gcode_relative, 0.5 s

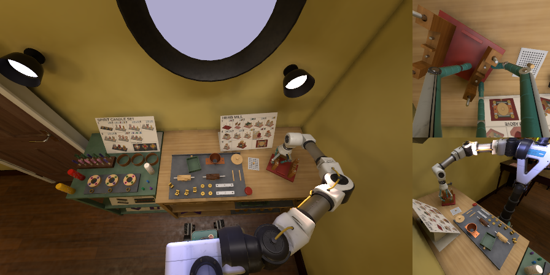R 522 -571 69, 1 -3 -100, 58 82 -2, 55, tips 0 -34 200, 30 17 199, -30 17 200. Base. Camera 45 -19 1183, 54 -4 -84, -8 -100 -1

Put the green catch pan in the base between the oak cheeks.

G91 G1 X1.3 Y16.2 Z43.8 A0.0 B0.1 C3.0 S54.7
